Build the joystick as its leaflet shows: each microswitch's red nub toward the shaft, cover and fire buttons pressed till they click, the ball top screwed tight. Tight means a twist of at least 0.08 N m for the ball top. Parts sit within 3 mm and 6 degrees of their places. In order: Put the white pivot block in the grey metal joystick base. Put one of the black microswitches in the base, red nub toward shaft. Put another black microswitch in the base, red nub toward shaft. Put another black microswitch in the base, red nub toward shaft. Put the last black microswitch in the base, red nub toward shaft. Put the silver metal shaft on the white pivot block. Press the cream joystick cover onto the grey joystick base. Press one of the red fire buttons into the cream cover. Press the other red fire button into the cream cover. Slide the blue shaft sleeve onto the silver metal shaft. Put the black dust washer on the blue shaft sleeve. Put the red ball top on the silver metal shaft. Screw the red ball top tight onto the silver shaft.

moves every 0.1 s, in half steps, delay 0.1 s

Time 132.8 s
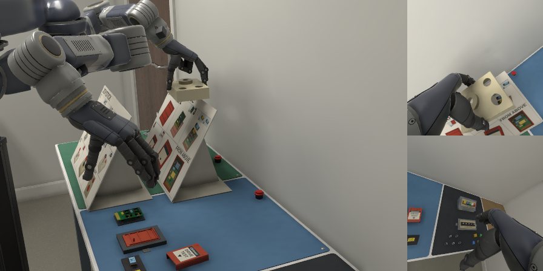C520 R461585445500600500599500486096t515488623i521606624m504606625r487607622l472604602e457542515 L485586608499600500404499471091t515506624i524400625m506399625r490458556l478458551e412540663

L498498498
hold
hold
B500506504
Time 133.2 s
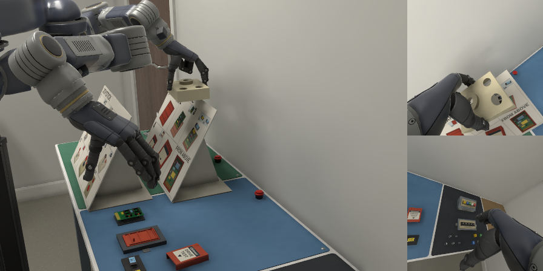C520 R461585444500600500599500486096t515488623i521606624m504606625r487607622l472604602e457542515 L485586608499600500404499471091t515506624i524400625m506399625r490458556l478458551e412540663

B499517511
B499529518
B498538524
B498547529
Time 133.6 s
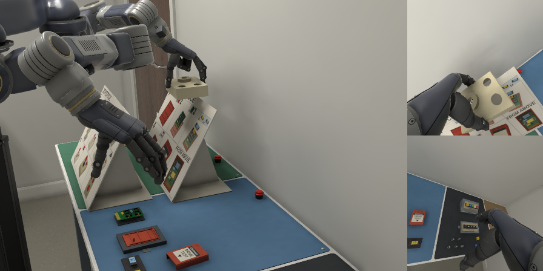C520 R465586455500600501599500490096t515488623i521606624m504606625r487607622l472604602e459542531 L483585620499600501405500467091t515506624i524400625m506399625r490458556l478458551e407540677

B497553533
B497556535
B496556536
B497554535
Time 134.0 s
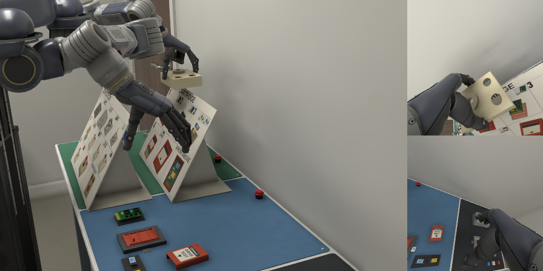C520 R475585491500600500600500500096t515488623i521606624m504606625r487607622l472604602e461542564 L476586656499600500409499458091t515506624i524400625m506399625r490458556l478458551e394540703

B497549532
B498542527
B498534521
B499524515
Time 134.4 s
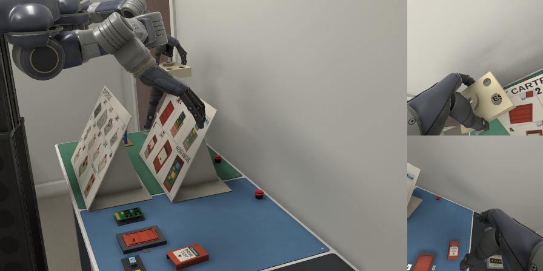C520 R481585521500600499600500510096t515488623i521606624m504606625r487607622l472604602e461542590 L466586686499600500414499449091t515506624i524400625m506399625r490458556l478458551e381540724

B500512508
Lt502476502r500499499
hold
hold
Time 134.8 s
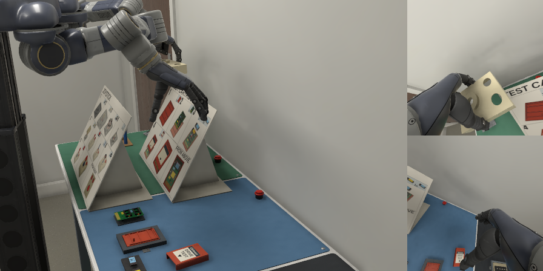C520 R482585527500600500599500512096t515488623i521606624m504606625r487607622l472604602e461542593 L464586692499600500415499448091t515506624i524400625m506399625r490458556l478458551e380540727

hold
hold
hold
hold
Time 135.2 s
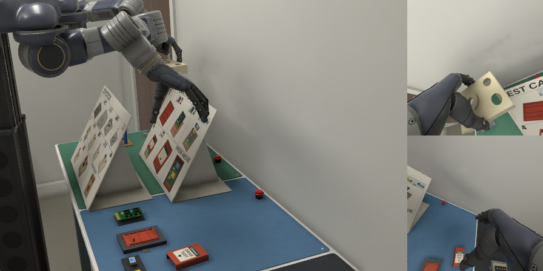C520 R482585527500600500599500512096t515488623i521606624m504606625r487607622l472604602e460542594 L464586691499600500415499448091t516506624i524400625m506399625r490457556l478458551e379540726

hold
hold
hold
hold
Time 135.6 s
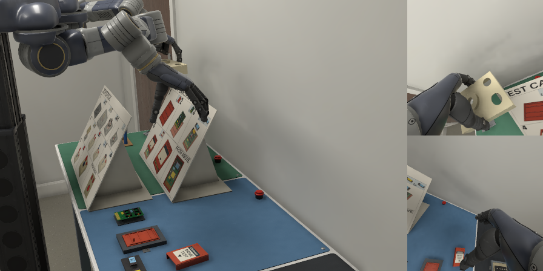C520 R482585527500600500599500512096t515488623i521606624m504606625r487607622l472604602e460542594 L464586691499600500415499448091t516506624i524400625m506399625r490457556l478458551e379540727

hold
hold
Lt500476501
L496496501500496500500
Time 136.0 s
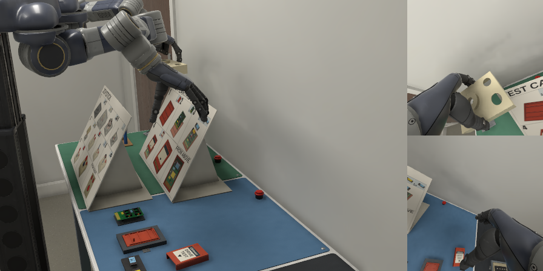C520 R482585527500600500599500512096t515488623i521606624m504606625r487607622l472604602e460542594 L464586692499600500415499448091t515506624i524399625m506399625r490457556l478458551e379540727

L493494511500486500500
L489496525500476500500
L486502534500470500500
L483512538502464500500
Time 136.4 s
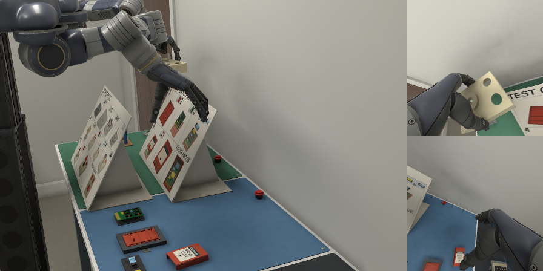C520 R482585527500600500599500512096t515488623i521606624m504606625r487607622l472604602e460542594 L462586697499600500424499435091t515505624i524399625m506399625r490457556l478458551e378540726

L483516538502462500500e500496502
L483520536500464500500e500496500
L483522536500464500500
L485524536502464500500
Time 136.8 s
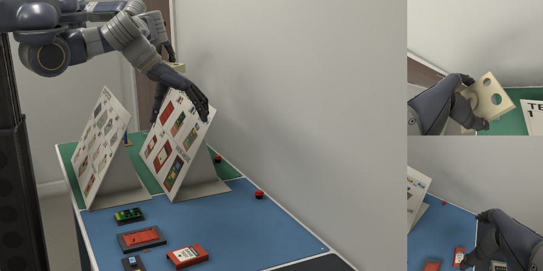C520 R482585527500600500599500512096t515488623i521606624m504606625r487607622l472604602e460542594 L458590706499600499446499416091t515505624i524399625m506399625r490457556l478458551e378540726

L486528533502464500500
L486530531500462500500
L486530531500462500500e518508502
L487532527502464500500
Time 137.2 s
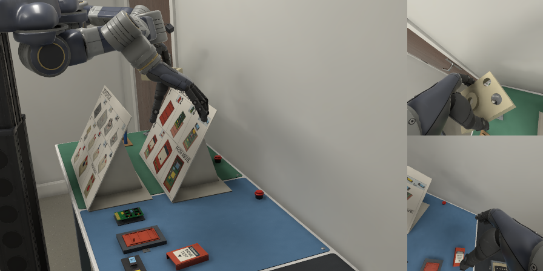C520 R482585527500600500599500512096t515488623i521606624m504606625r487607622l472604602e460542594 L456598714499600499472499404091t515505624i524399625m506399625r490457556l478458551e380542727

L487534525502464500500
L489536525500464500500
L489538523500464500500
L490540519502462500500e528522503
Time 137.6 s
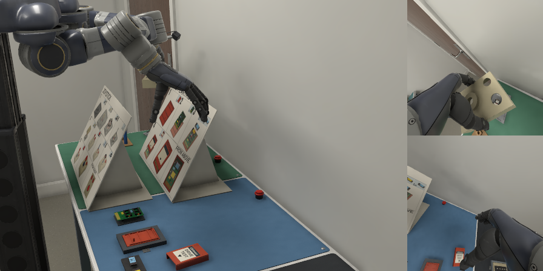C520 R482585527500600500599500512096t515488623i521606624m504606625r487607622l472604602e460542594 L454605719500600499496499400091t515505624i524399625m506399625r490457556l478458551e383546727

L490542517502462500500e532506502
L492542513500464500500e532500502
L493542511500464500500e532506500
L493542509500464500500e532504500
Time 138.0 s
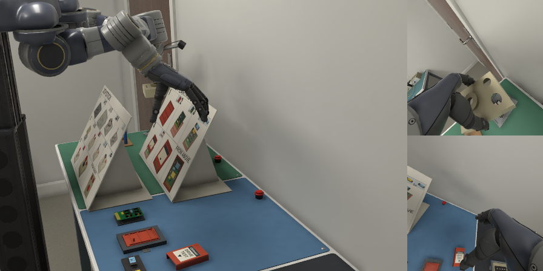C520 R482585527500600500599500512096t515488623i521606624m504606625r487607622l472604602e460542594 L452616723500600499529499404091t515505624i524399625m506399625r490457556l478458551e390549728

L495542507500464500500e534512498
L495540505500466500500e529526498
L496534501500472500500e523530497
L498524498500480500500
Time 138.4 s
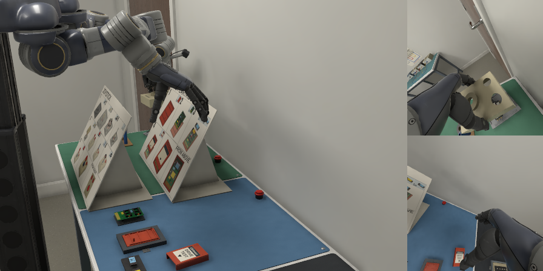C520 R482585527500600500599500512096t515488623i521606624m504606625r487607622l472604602e460542594 L452625725500600499552499414091t515505624i524399625m506399625r490457556l478458551e396554727

L498518498500490500500
L498512498500496500500
L498508498
L498504498
